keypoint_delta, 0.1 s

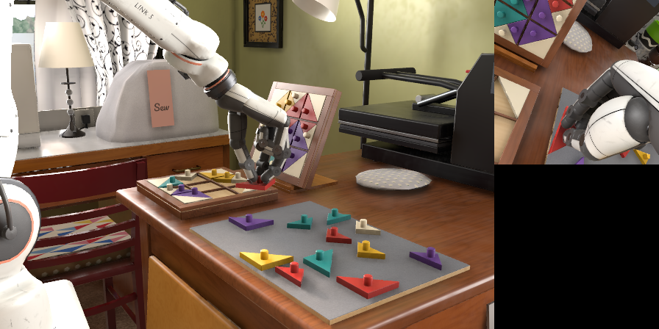R 21 276 1027, 2 100 1, 93 -2 37, 0, tips 22 55 177, 34 74 179, 9 78 178, -14 61 79, -31 60 72. Camera 371, 0 24 97, 100 0 0

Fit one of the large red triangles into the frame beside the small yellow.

R477501552501500503504500494t501511496i499495498m500495498r500500500l501500500
